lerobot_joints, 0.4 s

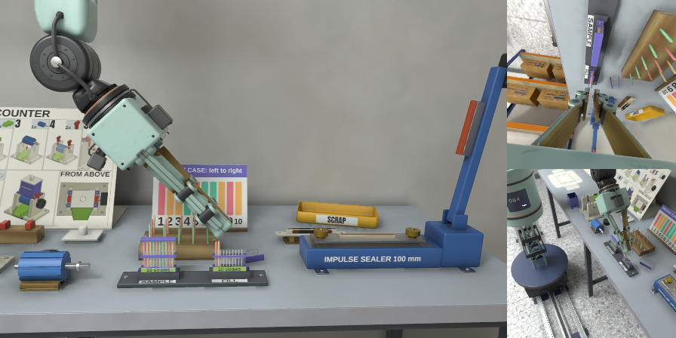R joints -39 55 128 38 -45 2, 707 359 108, 68 -1 -73, 1 100 0, 12. Torso joints 259. Camera 698 -339 332, 10 98 -19, 100 -9 3
{"j1.pos": -39.0, "j2.pos": 54.5, "j3.pos": 128.5, "j4.pos": 37.8, "j5.pos": -45.1, "j6.pos": 2.4, "grip.pos": 7, "t1.pos": 259.4}

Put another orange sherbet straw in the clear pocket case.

{"j1.pos": -45.2, "j2.pos": 53.2, "j3.pos": 124.6, "j4.pos": 42.9, "j5.pos": -39.6, "j6.pos": 3.9, "grip.pos": 4, "t1.pos": 259.3}
